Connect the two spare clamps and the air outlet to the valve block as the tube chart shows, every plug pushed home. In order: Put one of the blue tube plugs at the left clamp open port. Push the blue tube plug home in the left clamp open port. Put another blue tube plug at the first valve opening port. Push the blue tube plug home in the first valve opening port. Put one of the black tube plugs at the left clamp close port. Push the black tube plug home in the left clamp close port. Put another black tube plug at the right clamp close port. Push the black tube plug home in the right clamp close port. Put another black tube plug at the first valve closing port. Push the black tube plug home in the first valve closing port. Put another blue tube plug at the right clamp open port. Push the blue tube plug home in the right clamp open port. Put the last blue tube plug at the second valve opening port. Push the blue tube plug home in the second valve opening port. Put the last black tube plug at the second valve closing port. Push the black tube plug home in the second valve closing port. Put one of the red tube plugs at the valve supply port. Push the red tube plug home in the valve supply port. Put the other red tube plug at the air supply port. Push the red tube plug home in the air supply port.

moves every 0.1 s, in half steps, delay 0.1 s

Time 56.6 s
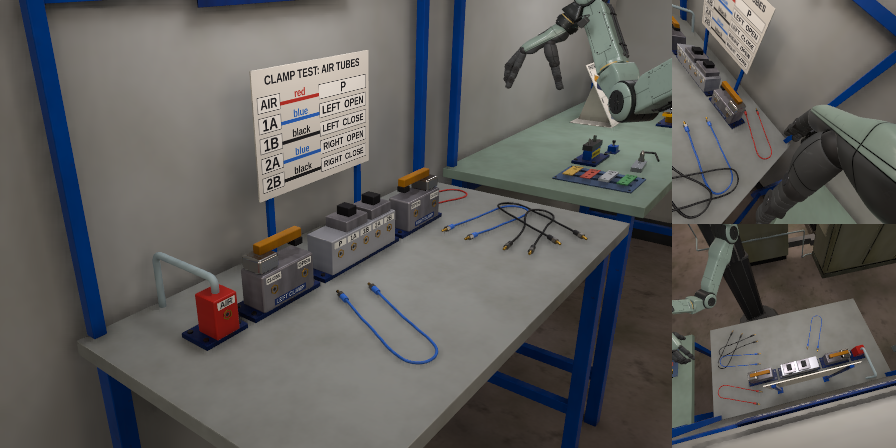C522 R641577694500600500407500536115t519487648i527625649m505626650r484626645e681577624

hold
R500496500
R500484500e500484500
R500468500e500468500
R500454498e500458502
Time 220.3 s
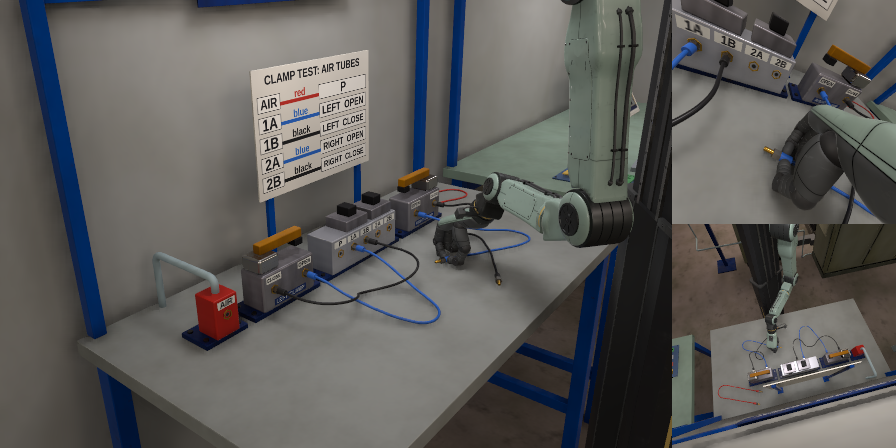C522 R567672602486599494460500592000t522542627i525568629m508552585r487549576e609600497

R498474500m500500496r500500497
R494468501498508500500t503512495i496489494m500500496r500500497
R490466502496518499500t504508497i495493496m500500496r500501497
R482470501495526497500t504506498i497494497m500500496r500501497
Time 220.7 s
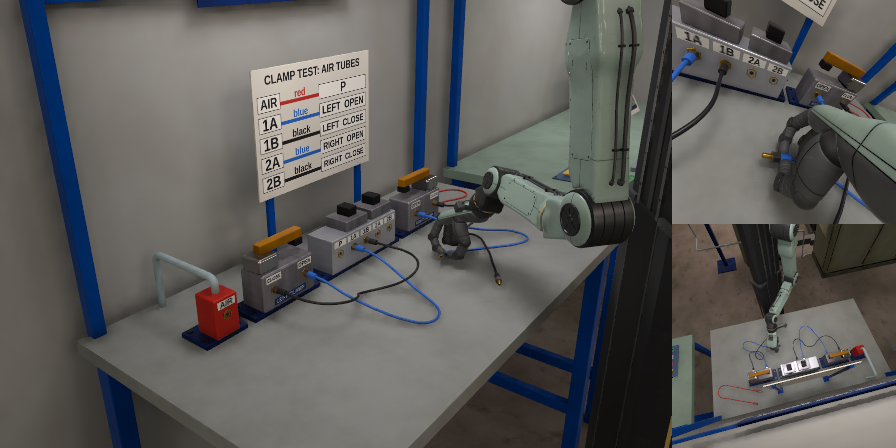C522 R567667602486599494462501593000t521542627i529567630m508552580r487549573e610599496

R476474500493530497500t503509496i501492496m500501497r500501497
R470478501491534497500t503511495i502490495r500501497
R464482502491536497500t502513494i502488494m500502499
R462486502492536499500t503514493i503487492r500502499
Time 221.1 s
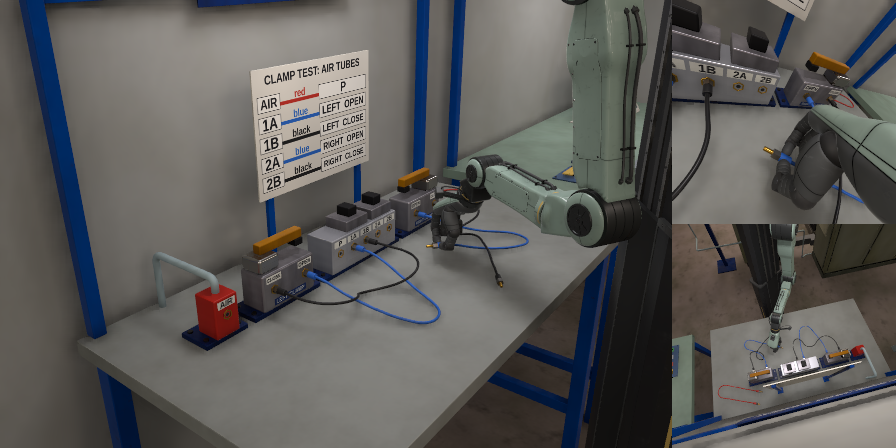C522 R562661602487599492484506599000t523541628i525568630m508553576r487550569e613600498

R462488502490536500500t503515493i503486492
R460490503490536500500
R460492503492536499500i499486491
R460492501490536502500
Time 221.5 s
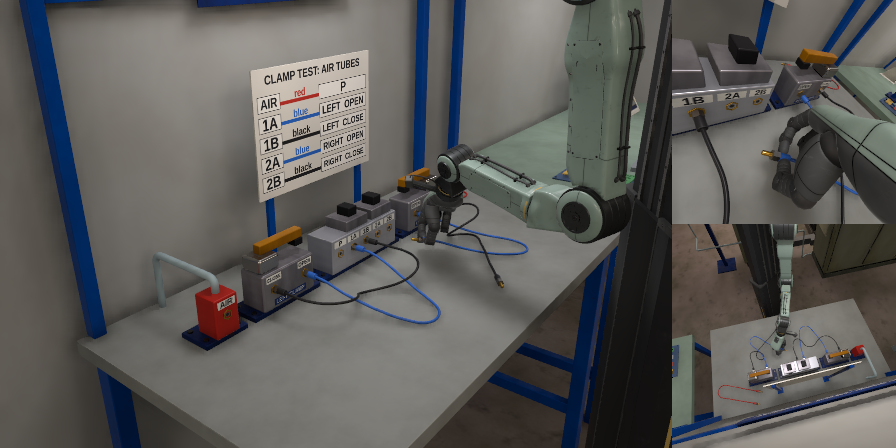C522 R553658602485598489513513598000t522542628i532566630m508554576r487552568e612601507

R460490501490536502500
R464492502492534501500
R468494501492528503500i503487493
R480496501494516503500
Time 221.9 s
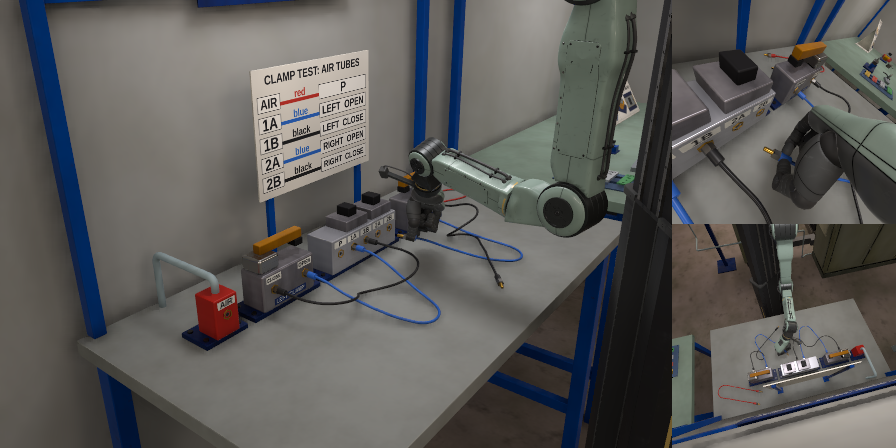C522 R545657602480597488539519590000t522542628i525567630m508554576r487552568e606602516

R494498501498506500500
Rt504511495i498488493r500500499
Rt504507497i497492495m500500499
Rt504505497i498494496
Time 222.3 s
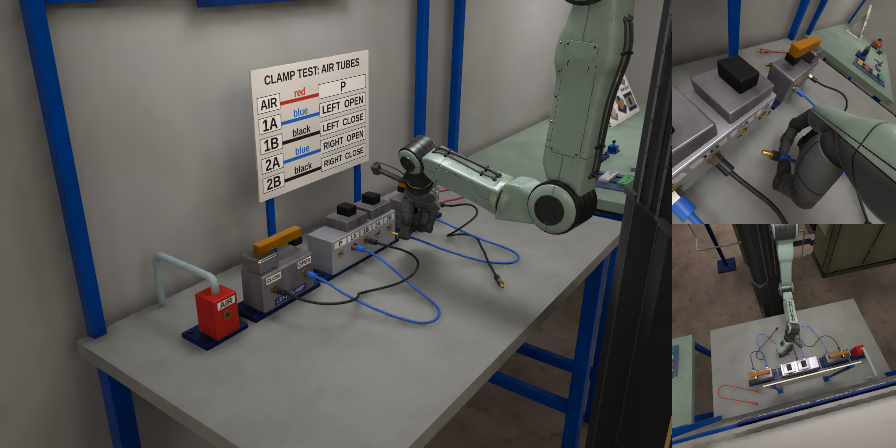C522 R542656603479597488546521586000t522542628i528567631m508554576r487552568e603602519

Rt503506497i501495497
hold
hold
hold
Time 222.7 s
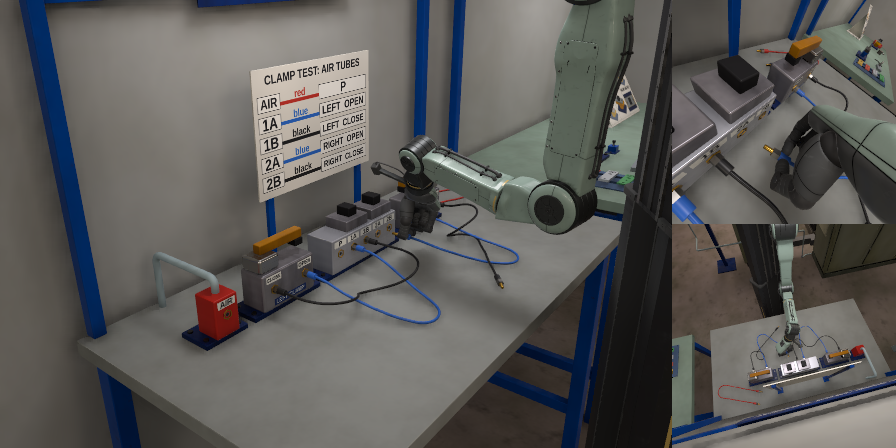C522 R542656603479597488546521586001t524541628i525568630m508554575r487552567e603602519

hold
hold
hold
hold
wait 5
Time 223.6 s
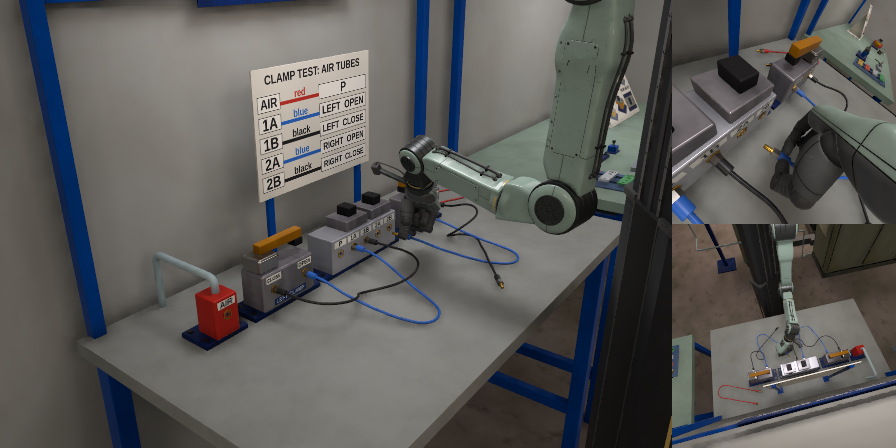C522 R542656603479597488546521587001t525541628i525568630m508554575r487552567e603602519

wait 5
Rt500507497m500500501
hold
hold
hold
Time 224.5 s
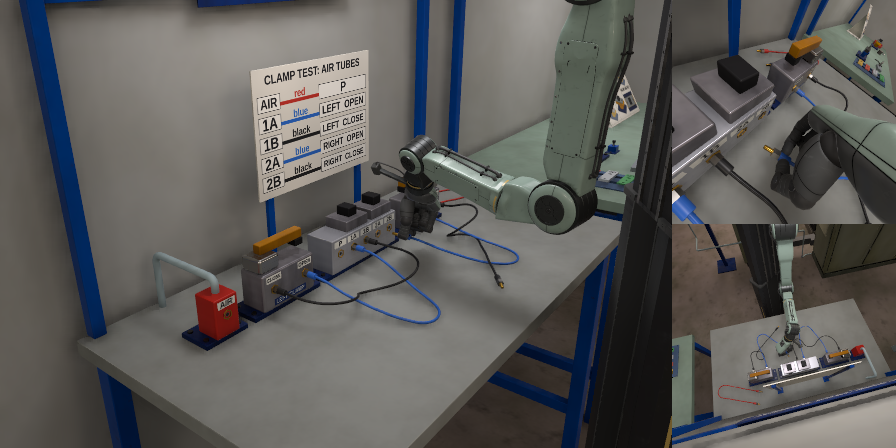C522 R542656603479597488546521587001t524541628i525568630m508554576r487552567e603602519

hold
hold
R488504500500508498500
R476508502497518494500
R471508507497522492500
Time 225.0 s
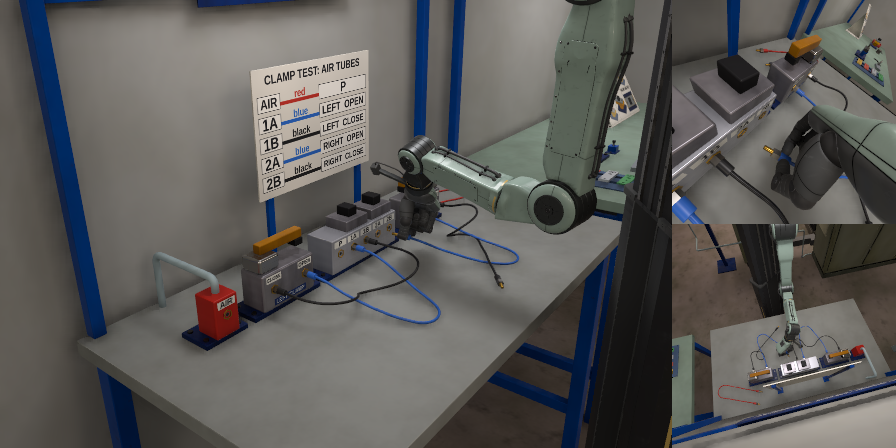C522 R541656603479597488548521585001t523541628i525568630m508554576r487552567e602602520

R469506511499522494500i501493496
R476504512499516496500t502509497i501492496
R482500513t502511496i501490495
R486498512498502500500t502509496i501491496
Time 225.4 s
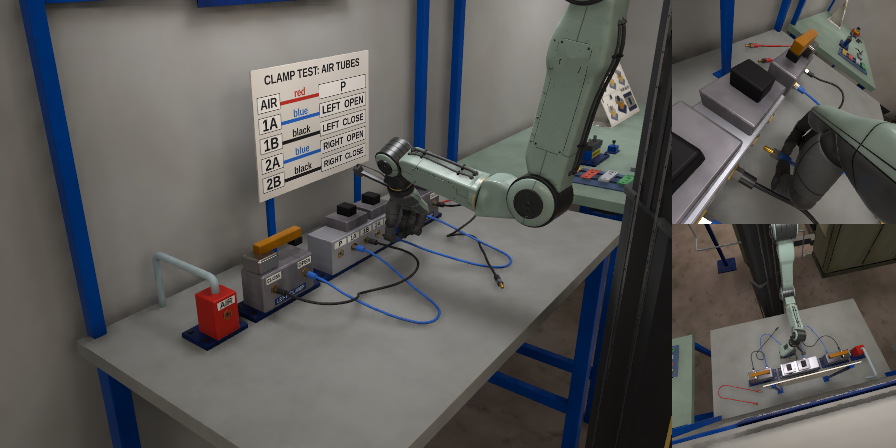C522 R535658605481598490561519577001t523541628i525568630m508554576r487552567e594601526

R487498510t501506497i501494497
R489500508
R489500508
R489500510
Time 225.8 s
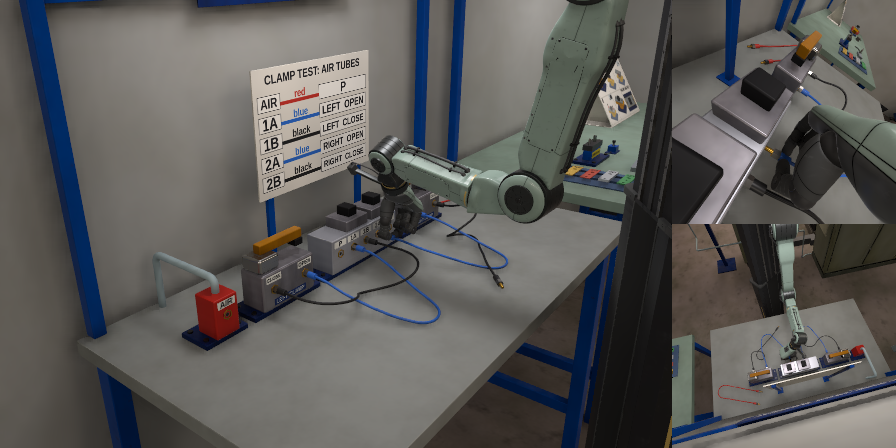C522 R532658607481598489562520576001t523541628i524568631m508554576r487552567e591600529

R489498510
R491498506t502507497
Rt502509496i501491495
Rt502510495i502490494
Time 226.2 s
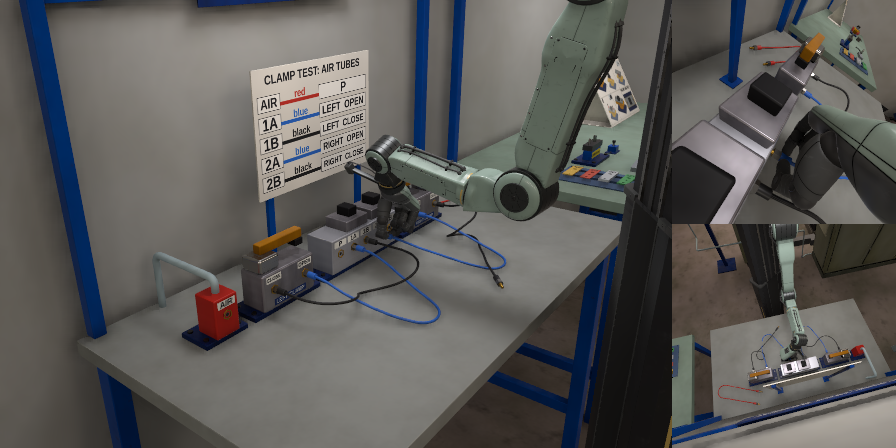C522 R531658608481598489562520576001t523541628i524568631m508554576r487552567e589599531

Rt502512495i502489494
Rt502509496i502491495
R500500500t501503499i501497499
R502500498t500499500i500500501
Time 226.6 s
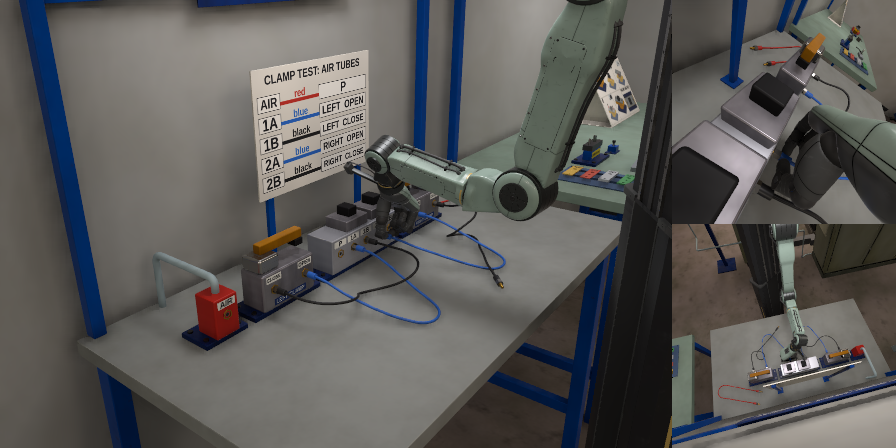C522 R530658609481598490562520576000t523542628i524568630m508554576r487552567e589599531

R507504493505506503500t500499500i500501500
R514506488507512507500t500499500
R519506483508516509500t500499500i500501499
R517504483508514509500
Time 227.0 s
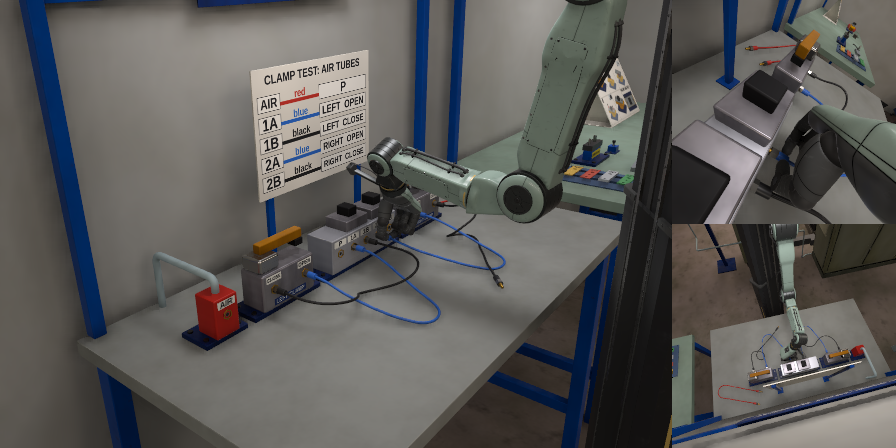C522 R532659608478597493565520574003t523540628i525570631m508554576r487552567e592600528

R511502490505508505500
Rt499500500i499502500m500499506r500498505
Rt499501500m500499507r500498506
R500502500500500500500m500500507r500499506
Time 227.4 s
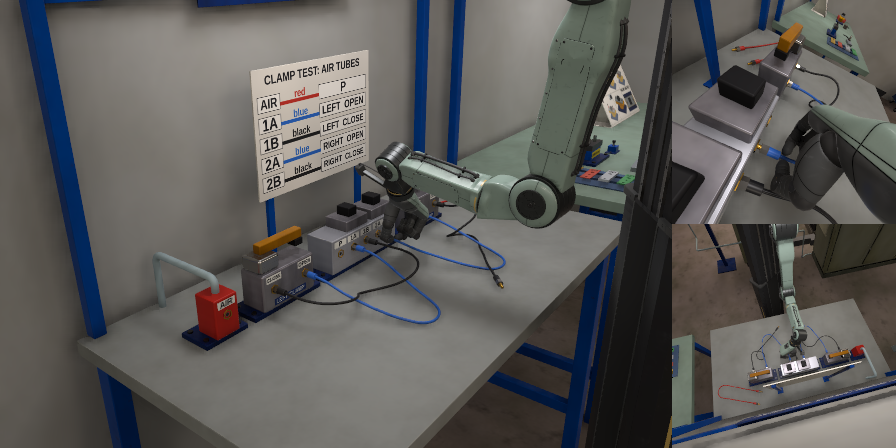C522 R534659605473596499569520570003t523540628i524571630m508554577r487551568e595601525

Rt499502500i500498500m500499509r500498509
Rt500505500i501495500
R498498500
Rt500504500i500495500
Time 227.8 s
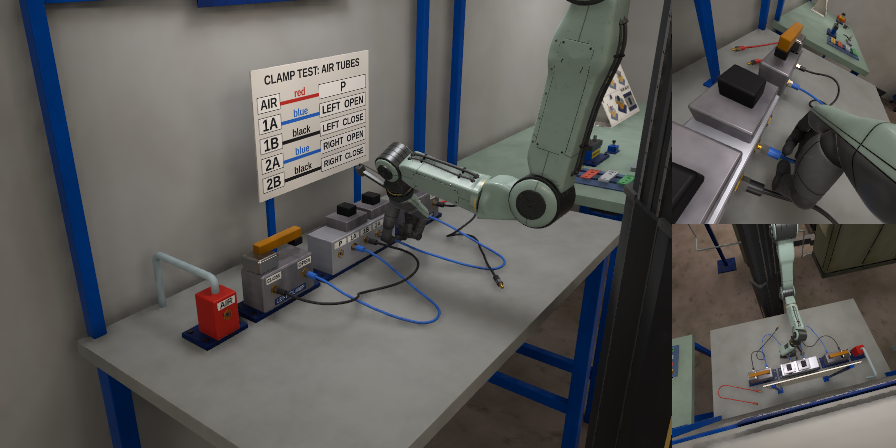C522 R534659605473596499569520570000t522542628i524570631m508552588r487548579e596601525

Rt500503500i500495500
Rt500503500i501495500
Rt500504500i501494499
Rt500501499i500498498
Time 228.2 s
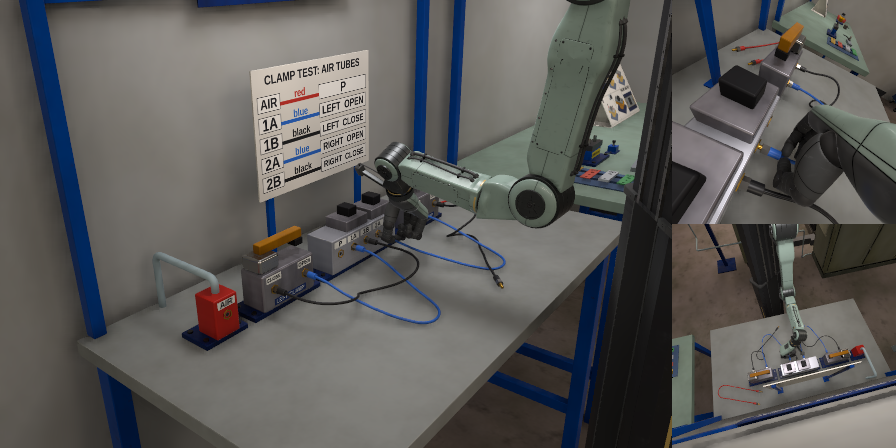C522 R534659605473596499569520570000t522545629i525566632m508552589r487548580e595601525

Rt501509495i502490494m500500498r500500498
Rt503517490i504483489m500499496r500500496
Rt504522486i505478485
R498500502t503522487m500500496r500500496
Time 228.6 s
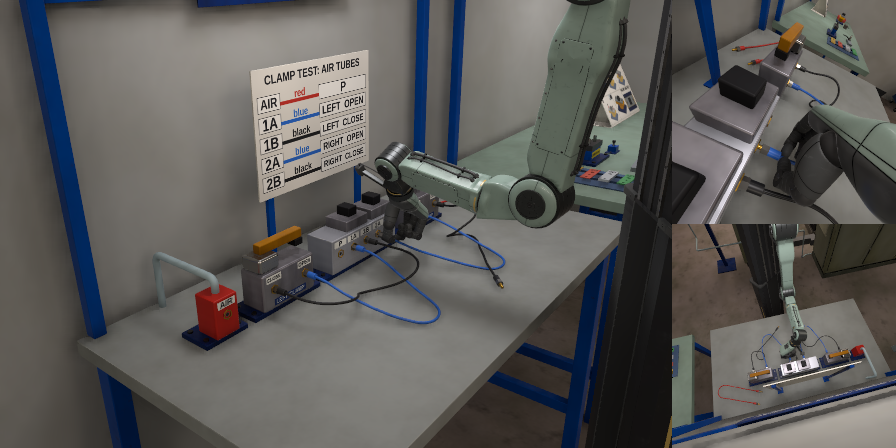C522 R534659605473596499569520570000t522546629i525564631m508552587r487548578e595601525

R496500503i504481487m500500496r500500497
R493498505m500500496r500500497
R489496508m500500496r500501497
R486496512m500500496r500501497
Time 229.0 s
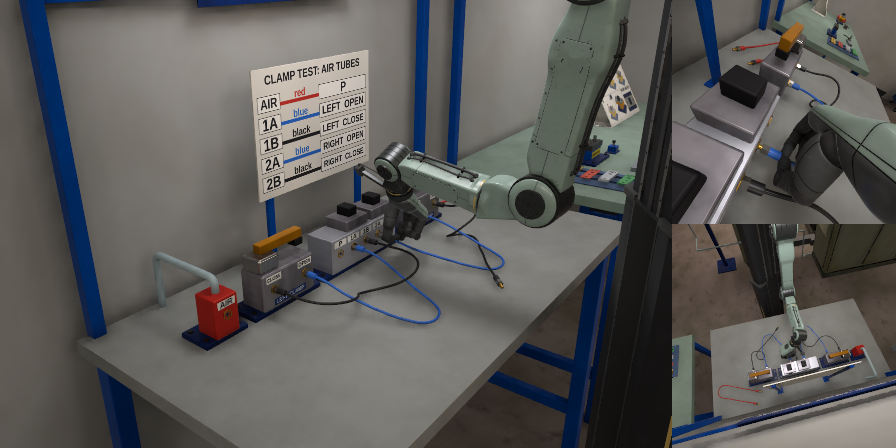C522 R533659606474596499569520570000t523547629i525563630m508552582r487548573e595601525

R482496515i504480487m500500496r500501497
R480496515m500501497r500501497
R478496516
R480498515m500502499r500501498
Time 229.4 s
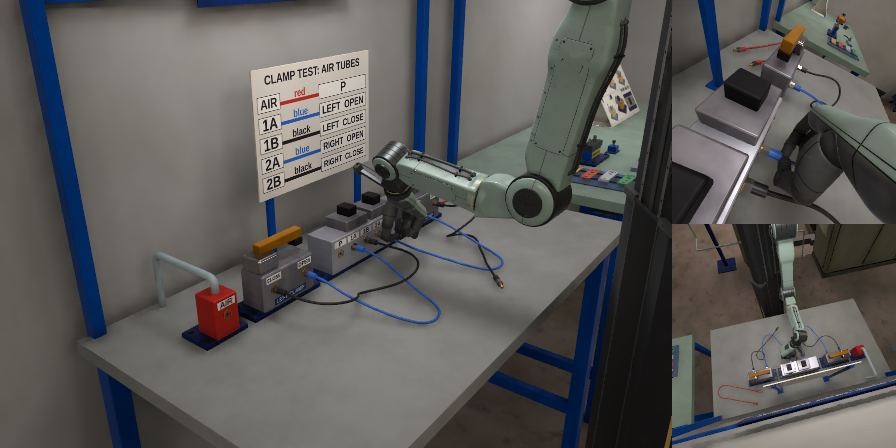C522 R532659606474596499569520570000t523547629i525563630m508552577r487550570e594601527

R486502512m500501499r500502499
Rm500501499
hold
hold
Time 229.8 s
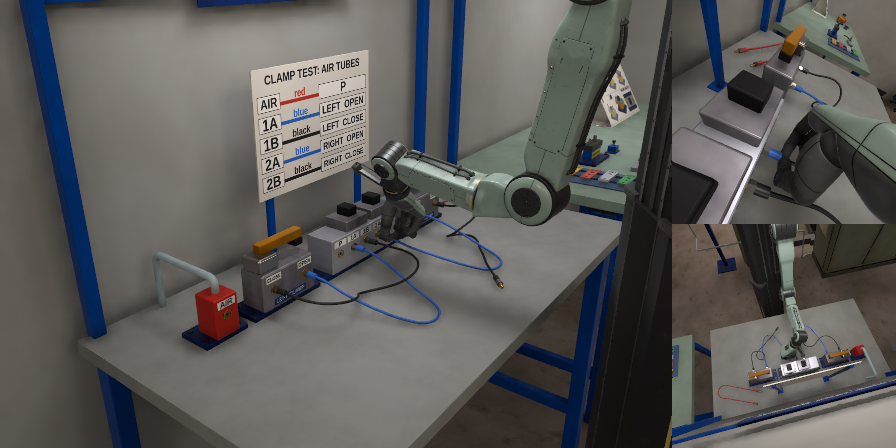C522 R532659607473596499569520570000t522547629i525563630m508554576r487552568e593600527

R491500508
R498500500
R504500497
R507502495
